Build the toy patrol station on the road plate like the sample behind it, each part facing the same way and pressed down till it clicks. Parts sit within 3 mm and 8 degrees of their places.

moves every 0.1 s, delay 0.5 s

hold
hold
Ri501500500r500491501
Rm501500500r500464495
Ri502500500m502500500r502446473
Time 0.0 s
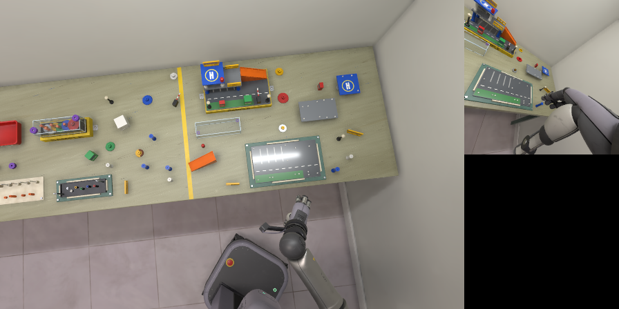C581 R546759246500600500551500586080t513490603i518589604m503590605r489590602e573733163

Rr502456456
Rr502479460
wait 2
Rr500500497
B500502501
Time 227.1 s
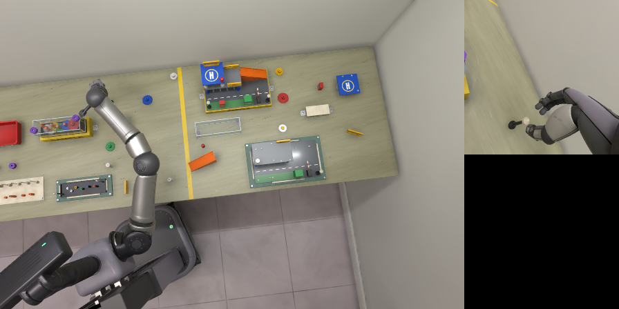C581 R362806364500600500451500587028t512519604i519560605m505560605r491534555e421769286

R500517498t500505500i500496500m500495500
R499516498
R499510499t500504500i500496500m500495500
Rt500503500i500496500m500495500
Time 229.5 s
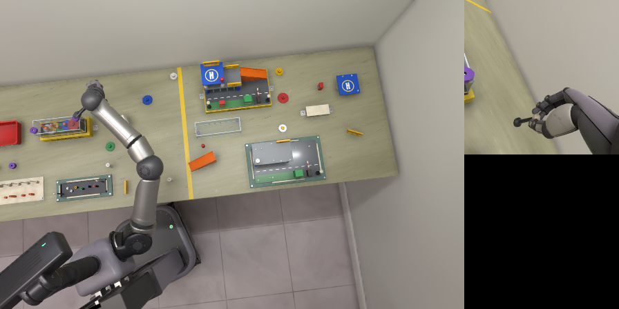C581 R366790357499600501457499590007t513528604i520548605m505548605r491534551e425763282

hold
Rr500501499 B498499497
B494495489
B487490477
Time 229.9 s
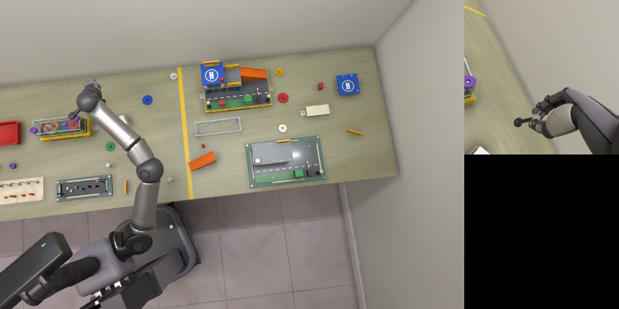C581 R367782354499600501459499591007t513528604i520548605m505548605r491535549e426759280

B480485464
B473481453
B468477444
B464474437
B460472431
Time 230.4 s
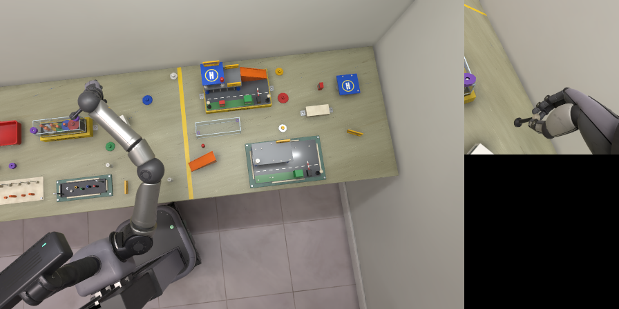C581 R370782354500600500460500592007t513528604i520548605m505548605r491536548e429759279

B458471427
B457471425
B457471425
B458471427
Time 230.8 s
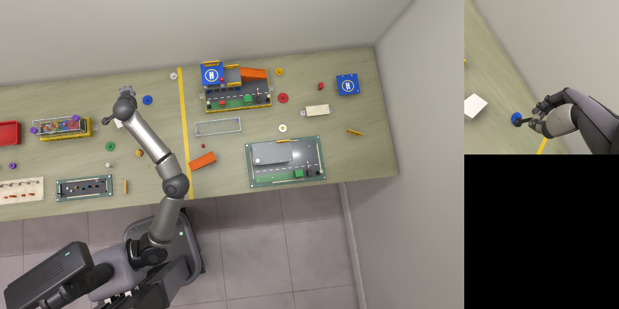C581 R412782345500600501476499597007t513528604i520548605m505548605r491536547e461759258

B461473432
B464475438
B469479446
B475482456
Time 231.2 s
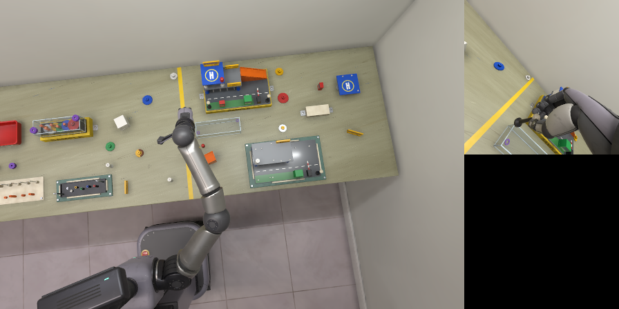C581 R459782325499600501495499600007t513528604i520548605m505548605r491536547e487759235

B482487467
B489491479
hold
hold
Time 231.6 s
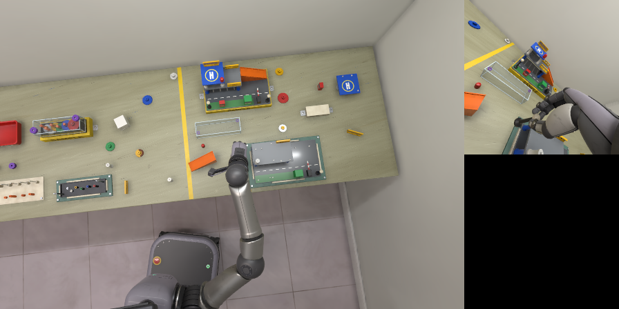C581 R508782291500600501518499598007t513528604i520548605m505548605r491536547e516759193

hold
hold
hold
hold
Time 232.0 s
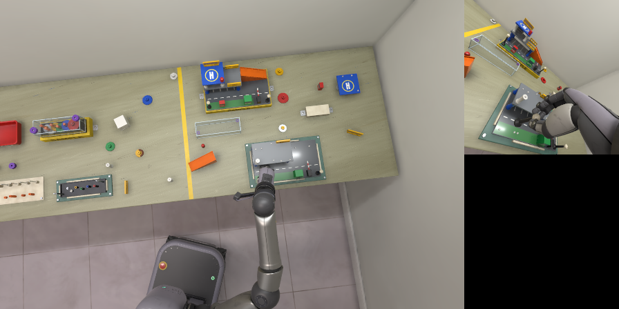C581 R524782274500600501527499596007t513528604i520548605m505548605r491536547e522759180

hold
R498511500
R498524500501500499500
R497539501
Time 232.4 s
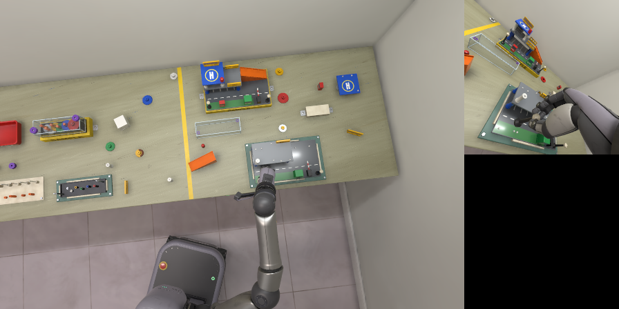C581 R524782276500600501527499596007t513528604i520548605m505548605r491536547e522759181

R497547501501500499500
R497546501
R497538500500500499500e508513498
R498526500
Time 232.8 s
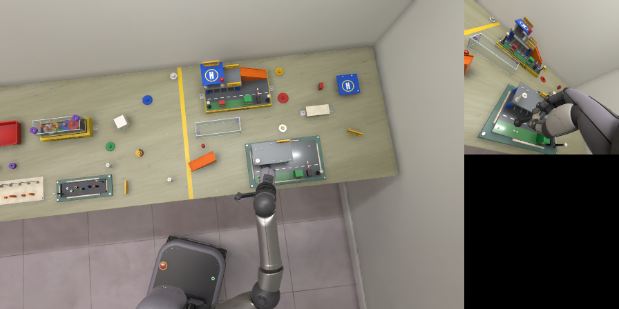C581 R524784276500600501527499596007t513528604i520548605m505548605r491536547e523760180

R498517500
R499509500
R499506499
hold
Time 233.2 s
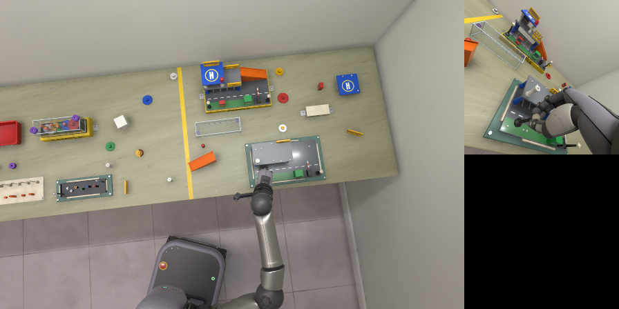C581 R523798276501600502527498596007t513528604i520548605m505548605r491536547e526764178

hold
hold
R498501500500500498500
R498504501499500496500
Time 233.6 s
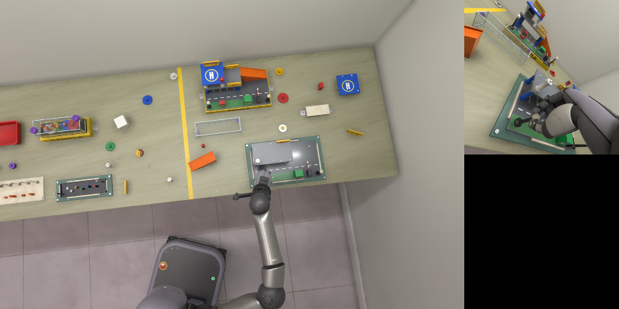C581 R523806276502600502527498596007t513528604i520548605m505548605r491536547e527766178

R498506501499500496500
R499506500
R499505500
hold
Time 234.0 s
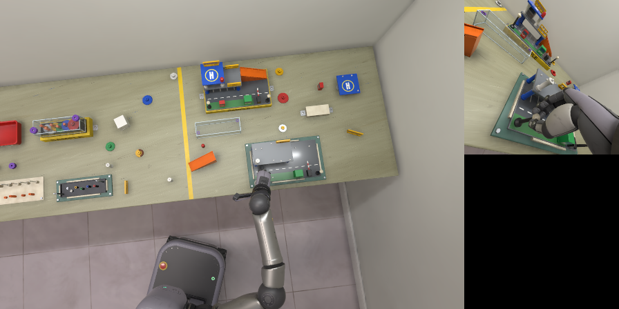C581 R523807276502600502527498596007t513528604i520548605m505548605r491536547e527767178

hold
R499501500t500508498m500495498
Rt500509497i499495498
Rt500510497m500494497
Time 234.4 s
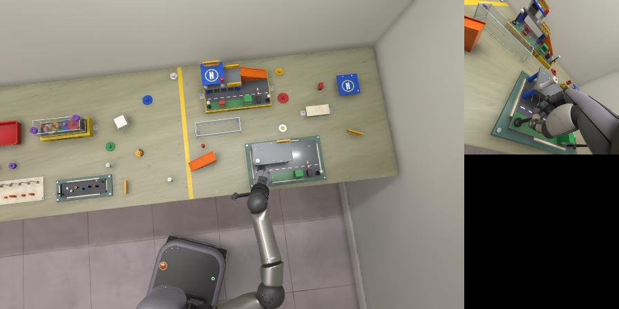C581 R523809276505600501527498596007t513528604i520548605m505548605r491536547e527766179

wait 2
R499500500
R499499500t500508498i499497499m500496498
Rt500503499i500499499m500499499
Rt500499500i500501500m500501500
Rt500498500i500502500m500502500
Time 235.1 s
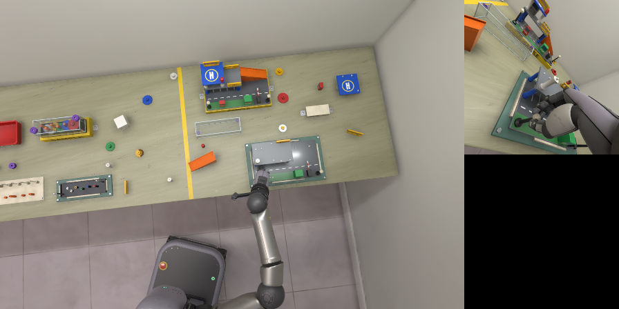C581 R523810277506600501527498596006t513528604i520547605m505548605r491536547e527766179

Rt500497500i500503500m500503500
Rt500496500i500504500m500504500
Rt500494500i500508500m500507500r500499503
Rt500496500r500499504
Rr500499504
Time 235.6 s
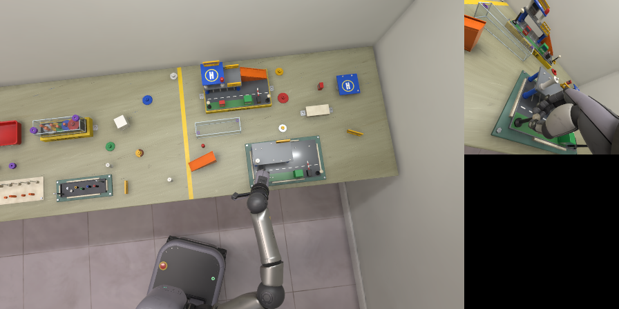C581 R523810277505600501527498596009t513527605i520548605m505549605r491536547e527766179

Rm500502501r500499505
R499498499
R499494499500500503500r500499503
R499490499500500506500
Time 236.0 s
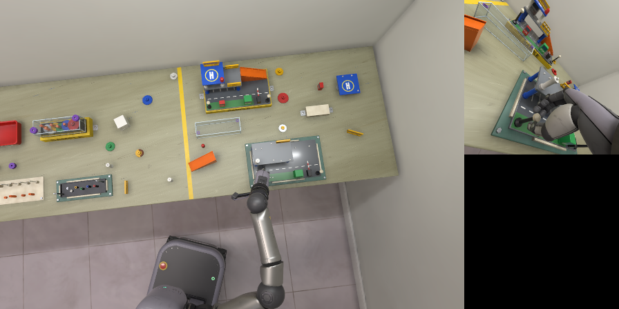C581 R523810277506600501527498596017t513523605i520553605m505553605r491536548e527766179

R500488498
R500488498
hold
hold
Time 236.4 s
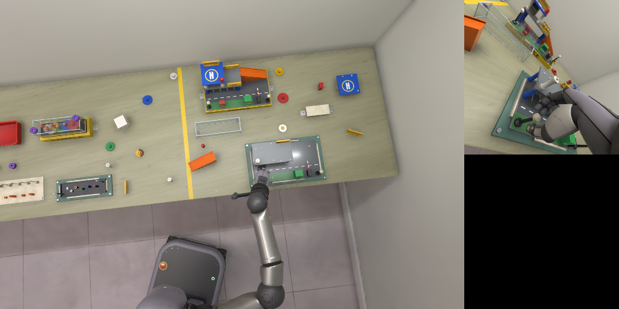C581 R523810277506600501527498596024t513521604i520557605m506558605r491534554e527766179

hold
Rt500505500i500497500m500495500
Ri500496500m500494500
Rt500505500
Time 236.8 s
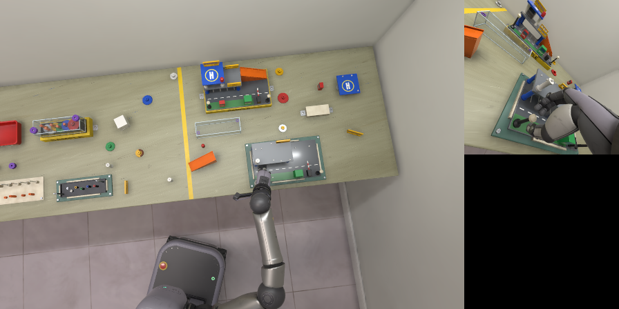C581 R523806276500600501527499596024t513521604i520557605m506558606r491534555e527766179

Rt500505500i500496500m500494499
Rt500504500i500496500m500495499
Rt500504500i500496500m500496500
Rt500504500i500496500
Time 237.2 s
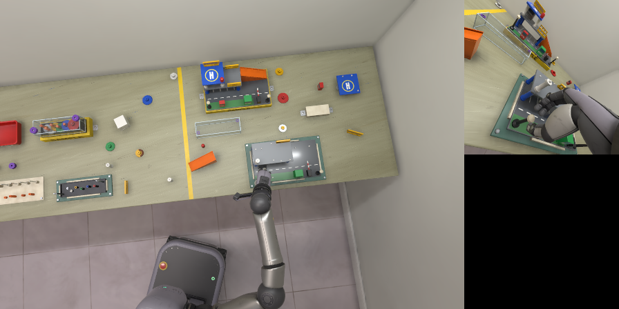C581 R523805276500600501527499596020t513523605i520556605m506556606r491534555e527766179

Rt500503499i500499500m500499500
Rt500507497i499497499m500496498r500500499
Rt500502500i500499500m500499500r500500501
Rt500504499i500498499m500498499r500500499
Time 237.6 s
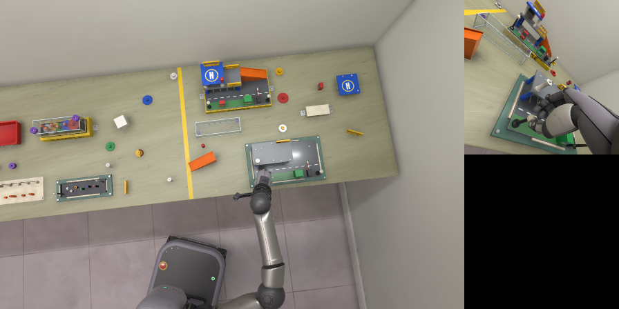C581 R523805276500600501527499596009t513528605i520551605m506549605r491534555e527766179

R499500500t501506498i500497499m499497499r500500498
R499501500t500497501i500500501m500501501r500500501
R499503499
R499503499r500500502
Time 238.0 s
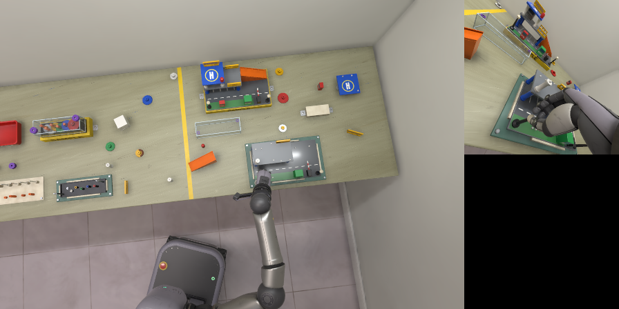C581 R523805276500600501527499596000t513534603i519548605m506545604r491534555e527766179

R500505499
R500507500m500501500
R500508500
R500510500
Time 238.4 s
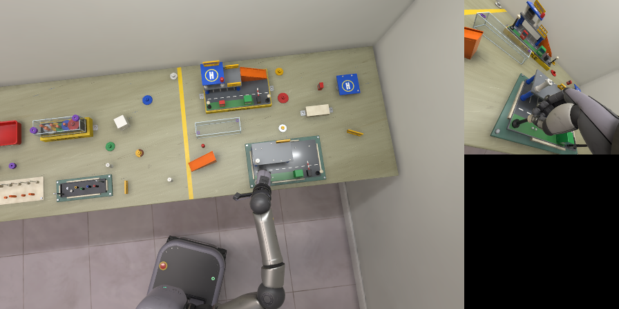C581 R523806276500600501527499596000t513535603i520547605m505545605r491533554e527766179

R501511500
R501511500i500499499
hold
hold
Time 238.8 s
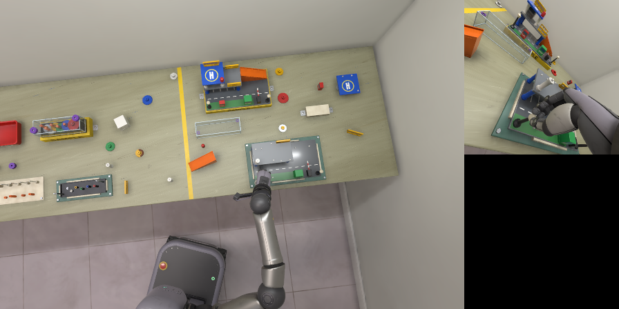C581 R523807276500600501527499596003t513532604i520548606m505547606r491533556e527766179

R500510500i500499500
hold
R500510500
Rt501500501i500498500
R500506500
